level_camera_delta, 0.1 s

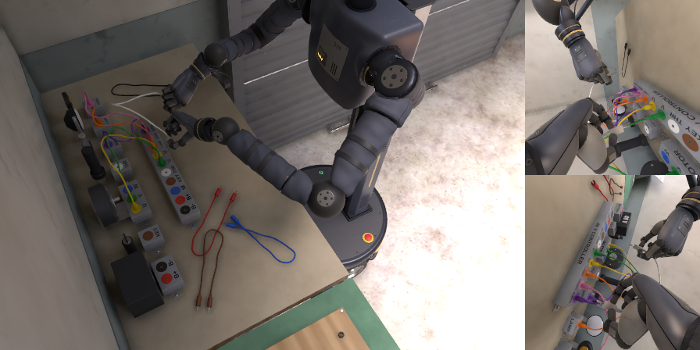R -311 1066 1017, -87 49 4, -5 0 -100, 1, tips 18 34 106, 20 56 108, 7 45 62, -10 42 56, -22 42 51. L -277 1037 844, -81 54 -21, 29 6 -96, 2, tips 17 -34 106, 18 -56 108, 6 -46 62, -10 -43 56, -22 -42 51. Base. Camera 1214, 0 82 57, 100 0 0

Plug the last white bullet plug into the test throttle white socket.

R472516525501506510499t501508496i501491495m500500500r500500500l500500500 L482532490491507519499t501492497i501507496m500500500r500500500l500500500 B500500500
